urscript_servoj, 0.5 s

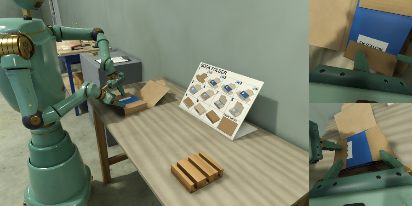R joints 6 18 -29 116 32 -60 -151, 462 -69 65, 69 47 -55, 46 -87 -17, 110. L joints 93 16 -121 98 75 -68 -122, 495 55 56, 40 -3 -91, -79 -51 -33, 0. Torso joints 388. Base. Camera 482 -1236 592, 15 89 -43, 99 -17 -1
servoj([0.1112, 0.3089, -0.5071, 2.0286, 0.5659, -1.0551, -2.6286]) # right
rq_move(0) # right
servoj([1.6290, 0.2761, -2.1081, 1.7074, 1.3014, -1.1944, -2.1296]) # left
rq_move(255) # left
set_torso([0.388])
set_base([0.000, 0.000, 0.0000])

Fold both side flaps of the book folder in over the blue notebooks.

servoj([0.0976, 0.2470, -0.5642, 2.0160, 0.3803, -1.0908, -2.6315]) # right
servoj([1.6263, 0.2765, -2.1091, 1.7064, 1.2998, -1.1920, -2.1306]) # left
set_base([0.000, 0.000, 0.0001])
